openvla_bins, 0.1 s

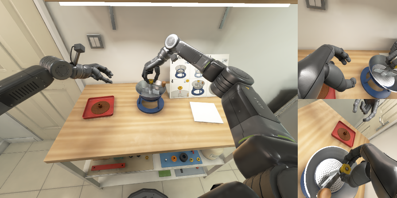R 13 -108 643, -2 73 68, -100 3 -7, 21, tips 16 29 124, 24 63 125, 6 65 124, -10 40 63, -21 39 56. L -201 -108 568, 68 40 61, 25 66 -71, 44, tips 15 -17 124, 24 -76 125, 7 -76 125, -10 -40 66, -22 -39 60. Base. Head -20 41. Camera 551, 1 -73 -68

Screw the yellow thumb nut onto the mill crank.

128 128 128 127 137 137 16 128 128 128 128 128 128 128 128 128 128 128 128 128 128 127 128 128 128 128 128 128 117 128 128 128 128 128 128 128 128 128 128 128 128 128 128 128 128 128 128 128 128
